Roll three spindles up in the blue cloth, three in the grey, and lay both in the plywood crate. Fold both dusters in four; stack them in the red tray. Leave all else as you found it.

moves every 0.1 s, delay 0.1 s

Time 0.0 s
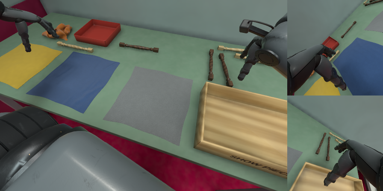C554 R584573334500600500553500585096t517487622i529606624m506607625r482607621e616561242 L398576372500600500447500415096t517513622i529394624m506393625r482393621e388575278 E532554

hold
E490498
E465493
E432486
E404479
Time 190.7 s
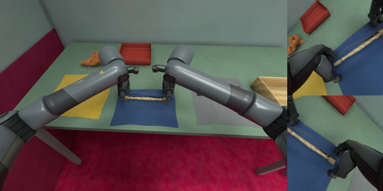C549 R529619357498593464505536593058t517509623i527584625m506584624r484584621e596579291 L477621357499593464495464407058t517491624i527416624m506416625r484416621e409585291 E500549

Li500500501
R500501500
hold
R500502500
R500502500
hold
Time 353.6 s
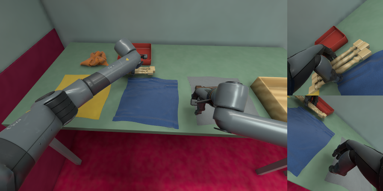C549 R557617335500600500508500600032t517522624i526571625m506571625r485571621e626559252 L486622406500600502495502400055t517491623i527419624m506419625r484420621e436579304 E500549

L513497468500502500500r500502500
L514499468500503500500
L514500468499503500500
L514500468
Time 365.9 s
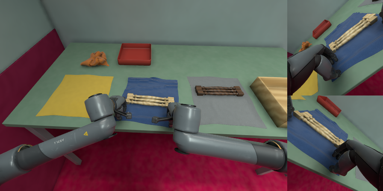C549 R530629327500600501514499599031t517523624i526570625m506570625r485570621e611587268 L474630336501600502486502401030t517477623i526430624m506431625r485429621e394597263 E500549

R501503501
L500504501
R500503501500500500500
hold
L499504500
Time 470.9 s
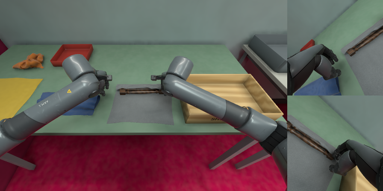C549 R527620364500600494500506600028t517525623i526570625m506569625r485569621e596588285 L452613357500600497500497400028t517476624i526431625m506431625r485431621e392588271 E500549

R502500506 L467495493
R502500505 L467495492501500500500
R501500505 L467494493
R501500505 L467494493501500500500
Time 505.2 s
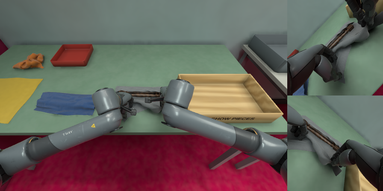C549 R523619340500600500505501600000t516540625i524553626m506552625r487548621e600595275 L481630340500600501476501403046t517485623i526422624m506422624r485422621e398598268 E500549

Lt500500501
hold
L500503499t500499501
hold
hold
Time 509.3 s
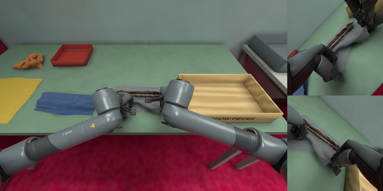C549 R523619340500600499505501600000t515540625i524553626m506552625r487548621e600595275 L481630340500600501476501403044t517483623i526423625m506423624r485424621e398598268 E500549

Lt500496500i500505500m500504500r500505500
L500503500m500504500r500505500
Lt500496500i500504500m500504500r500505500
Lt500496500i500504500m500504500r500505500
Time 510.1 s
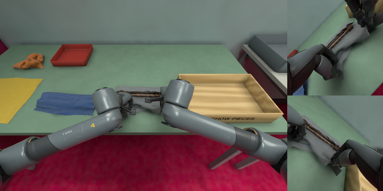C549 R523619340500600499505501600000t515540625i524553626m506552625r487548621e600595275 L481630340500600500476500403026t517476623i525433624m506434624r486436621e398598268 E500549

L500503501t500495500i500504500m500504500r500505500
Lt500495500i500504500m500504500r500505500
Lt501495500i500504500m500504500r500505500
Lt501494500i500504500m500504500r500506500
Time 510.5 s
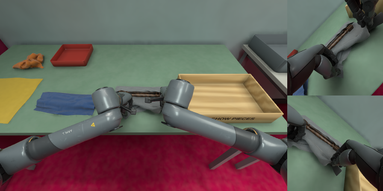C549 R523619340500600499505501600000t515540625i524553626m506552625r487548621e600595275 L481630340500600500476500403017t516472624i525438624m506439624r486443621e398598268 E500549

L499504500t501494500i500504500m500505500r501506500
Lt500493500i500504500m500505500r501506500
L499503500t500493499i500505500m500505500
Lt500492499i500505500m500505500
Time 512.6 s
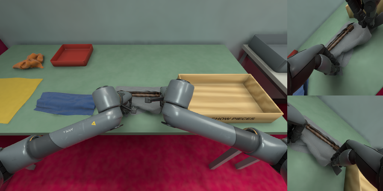C549 R523619340500600499505501600000t515540625i524553626m506552625r487548621e600595275 L481629341500600500476500403000t516463625i524450625m506451625r487453621e399598269 E500549

hold
L499503502
L500504502
L500504502
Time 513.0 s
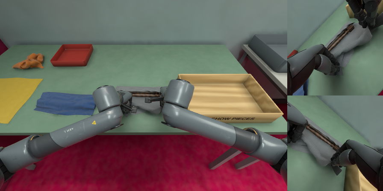C549 R523619340500600499505501600000t515540625i524553626m506552625r487548621e600595275 L481629341500600500476500403000t516463625i524450625m506451625r487453621e399598270 E500549

L500504502
hold
L499503502
L499503502
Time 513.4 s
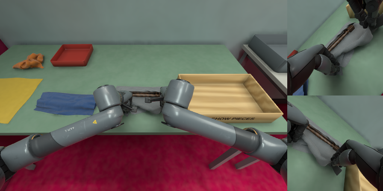C549 R523619340500600499505501600000t515540625i524553626m506552625r487548621e600595275 L481629342500600500476500403000t516463625i524450625m506451625r487453621e399598270 E500549

L500504502
L500504502
L500503502
L500503502
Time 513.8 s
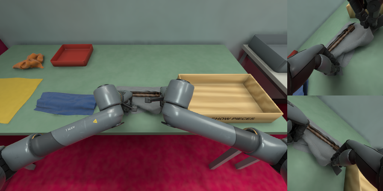C549 R523619340500600499505501600000t515540625i524553626m506552625r487548621e600595275 L481629343500600500476500403000t516463625i524450625m506451625r487453621e400598270 E500549

L500503502
L500504502
hold
L500504502
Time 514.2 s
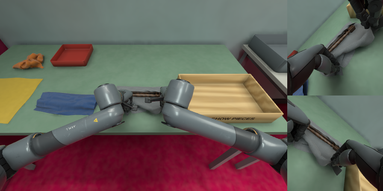C549 R523619340500600499505501600000t515540625i524553626m506552625r487548621e600595275 L482629343500600500476500403000t516463625i524450625m506451625r487453621e400598271 E500549

hold
L500503502
hold
L500504501
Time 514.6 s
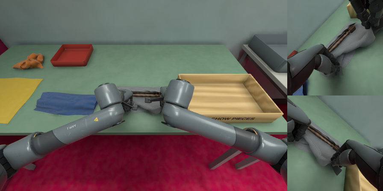C549 R523619340500600499505501600000t515540625i524553626m506552625r487548621e600595275 L482629344500600500476500403000t516463625i524450625m506451625r487453621e400597271 E500549

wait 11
L499503500
L499501500
L498499500
L498495500500499500500
L498492499
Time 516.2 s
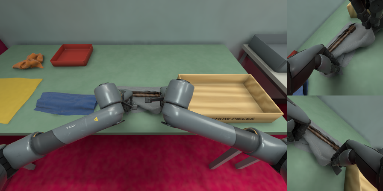C549 R523619340500600499505501600000t515540625i524553626m506552625r487548621e600595275 L481629344500600500476500403000t516463625i524450625m506451626r487453621e400597271 E500549

R500499500 L498491499500499500500
L497491500500498500500
R500499501 L496491500500498500500
R500498501 L495492500500498500500
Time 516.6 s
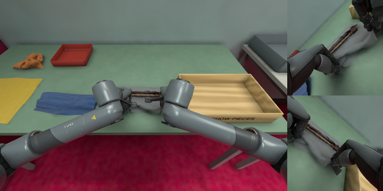C549 R523619340500600499505501600000t515540625i524553626m506552625r487548621e600595275 L480626344500600500478500402000t516463625i524450625m506451626r487453621e400597271 E500549

R500498501501501500500 L495492500500497500500
R500498501 L494492499500497500500
R500498501 L494493499500497500500
R500497501 L494493500500497500500
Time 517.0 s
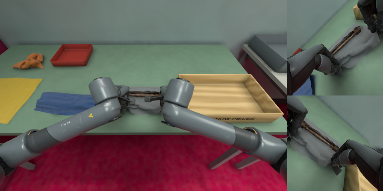C549 R523618340500600500506500600000t515540625i524553626m506552625r487548621e600594275 L478622344500600500482500402000t516463625i524450625m506451626r487453621e399596271 E500549

R500497502 L494493500500497500500
R500496503 L495493501499497500500
R500495503 L496493502499497500500
R500494504499499500500e500494506 L496492503
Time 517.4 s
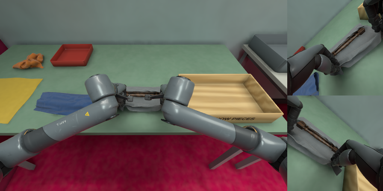C549 R523617341500600500506500600000t515540625i524553626m506552625r487548621e599594276 L475619344500600499487499401000t516463625i524450625m506451626r487453621e398595271 E500549

R500494504 L496492504499498500500
R501493505499500500500 L496492504499497500500
R501492505499500500500 L497492504499497500500
R500492505499499500500 L497492504499497501500
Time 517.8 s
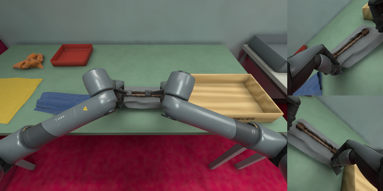C549 R523614343500600499505501600000t515540625i524553626m506552625r487548621e599592278 L474616345501600498490498400000t516463625i524450625m506451626r487453621e398594273 E500549

R500493505499499500500 L496492505499497501500
R500493505 L496493504499497500500
R500494504499500500500 L497494503499497500500
R500496503 L498496502
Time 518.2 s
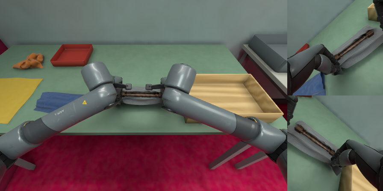C549 R523611345500600498504502600000t515540625i524553626m506552625r487548621e598591280 L472612347500600497495497400000t516463625i524450625m506451626r487453621e399593275 E500549

R501498502 L499498502
L499499501
hold
hold
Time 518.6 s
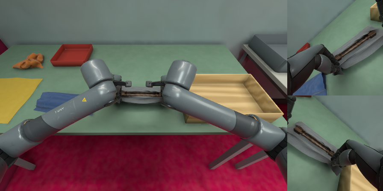C549 R523610346500600497504503600000t515540625i524553626m506552625r487548621e598590281 L472611348500600496496496400000t516463625i524450625m506451626r487453621e399593276 E500549

hold
hold
hold
hold
hold
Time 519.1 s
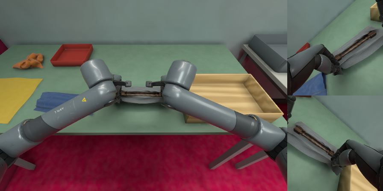C549 R523610346500600497504503600000t515540625i524553626m506552625r487548621e598590281 L472611348500600496496496400000t516463625i524450625m506451626r487453621e399593276 E500549

R499499500 L500498501
R499498502499499500500 L501497502500499500500
R499497504 L502495504499499500500
R499495506499500500500 L502494506
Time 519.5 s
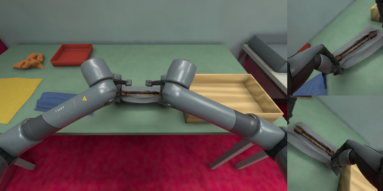C549 R523609347500600496503504600000t515540625i524553626m506552625r487548621e598590282 L472610348500600496497496400000t516463625i524450625m506451626r487453621e400593276 E500549

R500494508498500500500 L501493509499500500500
R500494511498500500500 L501493511498500500500
R500494512498500500500 L502494511498500500500
R501494512 L502494512498500500500
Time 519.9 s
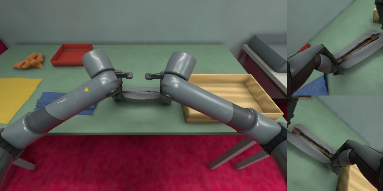C549 R523607351500600493503507600000t515540625i524553626m506552625r487548621e596589284 L472607353500600493497493400000t516463625i524450625m506451626r487453621e402591280 E500549

R501495513499500500500 L501495513
R500496513498500500500 L501495513499500500500
R500497513 L500497513498500500500
R501497514498500500500 L500497514498500500500
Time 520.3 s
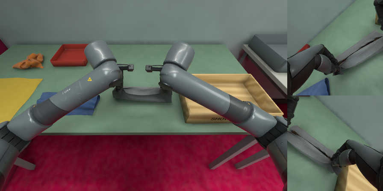C549 R523605356500600491503509599000t515540625i524553626m506552625r487548621e593587288 L473605358500600491497491400000t516463625i524450625m506451626r487453621e405589285 E500549

R501499514 L501498514498500500500
R501499514498500500500 L501499514498500500500
R501500514497500500500 L501500513498500500500
R501500514 L501501513498500500500e504492508
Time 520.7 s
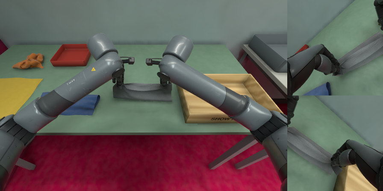C549 R523604362500599487503513599000t515540625i524553626m506552625r487548621e591585291 L473605364500599487497487401000t516463625i524450625m506451626r487453621e408587289 E500549

R501501513498500501500 L501501514498500500500e505492508
R500502513498500501500 L500502514498500500500
R501503513498500500500 L501504513498500500500
R501505513498500500500 L501505512498500500500
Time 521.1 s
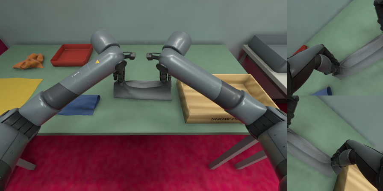C549 R524605368499599483503517599000t515540625i524553626m506552625r487548621e588583294 L473606370500599484497484401000t516463625i524450625m506451626r487453621e411584292 E500549

R501505513498500500500 L501505512498500500500
R501506512 L501506512498500500500
R501507512499500500500 L500506512498500500500
R500507511498500500500 L500507512
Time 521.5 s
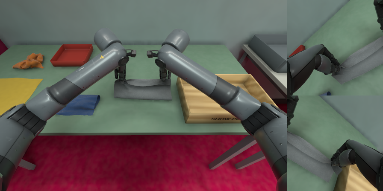C549 R524608374499598480503520598000t515540625i524553626m506552625r487548621e585582296 L474608375499598480497480402000t516463625i524450625m506451626r487453621e415583295 E500549

R500508511498500500500 L501509511498500500500
R500509510498500500500 L501509510498500500500
R501510509498500500500 L501509509498500500500
R500510509498500500500 L500510508498500500500
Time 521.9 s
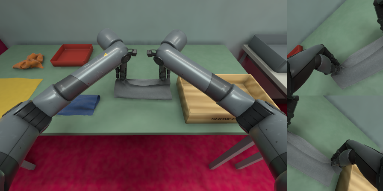C549 R524611378500597477503523597000t515541625i524553626m506552625r487548621e582581298 L474612380499597477497477403000t516463625i524450625m506451626r487453621e418582297 E500549

R500510509 L500510508
R501511508499500500500 L500510508499500500500
R500511508499500500500 L500510507
R500511507499500500500 L500511507499500500500
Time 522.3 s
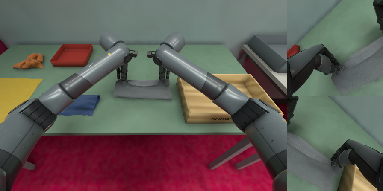C549 R524616382499597474503526597000t515541625i524553626m506553625r487548621e579581299 L474616384499597474497474403000t516463625i524450625m506451626r487453621e421582299 E500549

R500510506499500500500 L500511506499500500500
R500509505 L501509505
R500506504 L501505503
R501504502 L500503502500500500500
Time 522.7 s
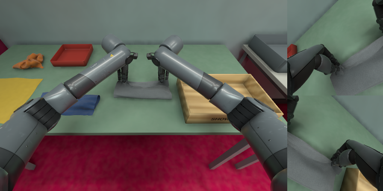C549 R524621385499596473503527596000t515541625i524553626m506553625r487548621e576581300 L474621386499596473497473404000t516463625i524450625m506451626r487453621e424582300 E500549

hold
hold
R500500500
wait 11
R500500501 L500500500
R500501501 L500501501
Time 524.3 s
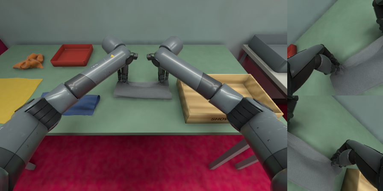C549 R524621385499596473503527596000t515541625i524553626m506553625r487548621e576581300 L474621386499596473497473404000t516463625i524450625m506451626r487453621e424582300 E500549

R500502502 L500502501501500500500
R500503503501500500500 L500503501
R500503503 L500504501501500500500
R500504503501500500500 L501504502
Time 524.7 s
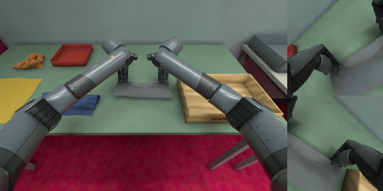C549 R524622386499596474503526596000t515541625i524553626m506553625r487548621e575581301 L474622387499596474497474404000t516463625i524450625m506451626r487453621e424582300 E500549

R500504504502500500500 L501504502502500499500
R499504504 L500503502
R499504503502500500500 L499504501502500500500
R500504503503500500500 L500504501503500500500
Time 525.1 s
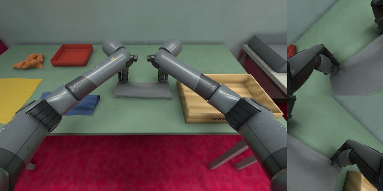C549 R524624388500597475503525597000t515541625i524553626m506553625r487548621e574582301 L474624388500597476497476403000t516463625i524450625m506451626r487453621e424583299 E500549

R501505503503500500500 L501505501503500500500
R500504503503500501500 L501504501503500500500
R499503503503500500500 L500504501503500500500
R500503502502500500500 L499503501502500500500
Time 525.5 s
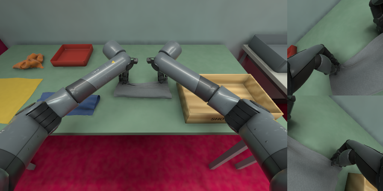C549 R524626389499598479503521598000t515541625i524553626m506552625r487548621e575583300 L475626389500598480497480402000t516463625i524450625m506451626r487453621e424584298 E500549

R500503501501500500500 L500503501501500500500
R500502501501500500500 L500502501501500500500
hold
hold
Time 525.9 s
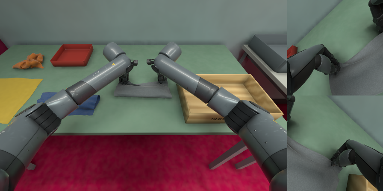C549 R524627390499598482503518598000t515540625i524553626m506552625r487548621e575584300 L475627389500598482497482402000t516463625i524450625m506451626r487453621e424585298 E500549

hold
R501500500501500500500t502513496i499493498m500498498r500503500e504498500 L500499500501500500500t501488496i500505498m500502498r500497500
R501499501502500500500t502499499i500505500m500508500r499508500 L500499500502500500500t501500499i501491502m500490500r499489501
R501499502504500500500t501483499i502517500m500515499r498527502 L500499500504500500500t501514499i502479501m500479500r498478502
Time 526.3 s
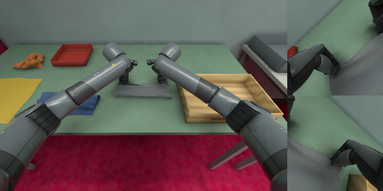C549 R525627390499599483503517598000t515540625i524553626m506553625r487549621e575583299 L474627389500599483497483401000t516464625i524450625m506450625r487451621e423585298 E500549

R501499502505500500500t502477499i502521500m500518500r497528501 L500499501505499500500t501519499i502475500m500476501r498479500
R501499502506500500500t501479499i502519499m500514500r498518499 L499498501506499500500m500486499r499487499
R501498502507500500500t500489499i501510498m500510500 L500498501507500500500m500492499r499492498
R501497501508500500500t500497499 L500497500507500500500r499494499
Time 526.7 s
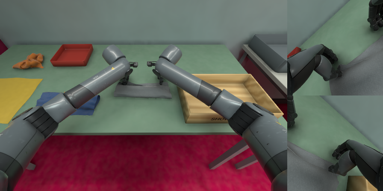C549 R525627392499600491503509600038t517519624i526574626m506572625r485576622e577584298 L474626390500600491497491400038t517481624i526426625m506427625r485429622e421587296 E500549

R500496500507500500500 L501495500507500500500
R501496500507500500500 L500496500507500500500
R500495499506500499500 L501496500507500499500
R500496497505500500500 L502496498506500499500
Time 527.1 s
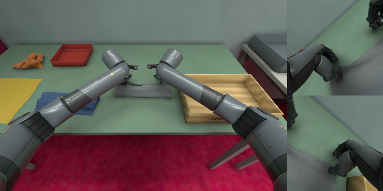C549 R525625392500600502503498600041t517518623i526576624m506576625r485577621e580586296 L475625390500600502497502400042t517482624i526425625m506424625r485424621e419589293 E500549

R501496497505500500500 L502496497504500500500
R502496496504500500500 L502496497503500500500e495499498
R501497495503500500500 L502497497503500500500
R501497495503501500500 L502497497503500500500
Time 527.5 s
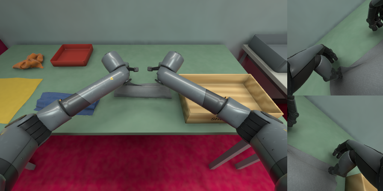C549 R526623391500600509503491600041t517518623i526576624m506576625r485577621e583588294 L476623389501600509497509400042t517483624i526425625m506424625r485424621e416590292 E500549

R501497495503500500500 L503497496503500500500
R502498495503500500500 L503497497503500500500
R501498496502500500500 L502498497502500500500
R500498498501500500500 L501498498502500500500
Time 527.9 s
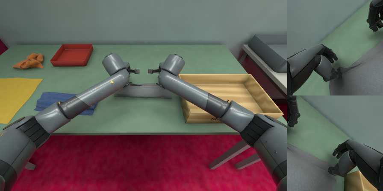C549 R526622389500599513503487599041t517518623i526576624m506576625r485577621e586589291 L477622388500599513497513401042t517483624i526425625m506424625r485424621e415591290 E500549

R500499498
R500500499 L500500500
hold
hold
hold
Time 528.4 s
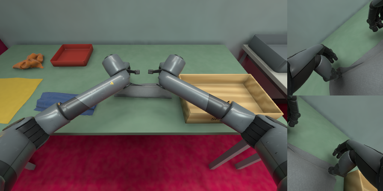C549 R526622389500599514503486599041t517518623i526576624m506576625r485577621e586589291 L477621388500599514497514401042t517483624i526425625m506424625r485424621e415591290 E500549

R500499500 L500500500
R501498500 L500501501
R501496500 L500502502
R502494500 L499503503
R502492499 L499503503
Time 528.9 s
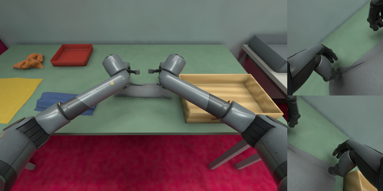C549 R526621389500599514503486599041t517518623i526576624m506576625r485577621e586589291 L477622388500599514497514401042t517483624i526425625m506424625r485424621e415591290 E500549

R503490499 L499504504
R504489499 L499504504
R504489499 L499504504
R505489498 L499504505
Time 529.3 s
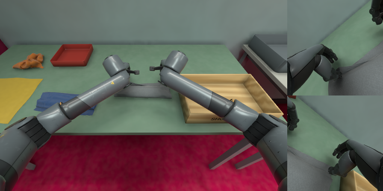C549 R528617388500599514503486599041t517518623i526576624m506576625r485577621e588588291 L476624390500599514497514401042t517483624i526425625m506424625r485424621e416591290 E500549

R506488497e508493500 L498504505
R507488497 L498503504
R507488497 L498503504
R508488496 L498503505
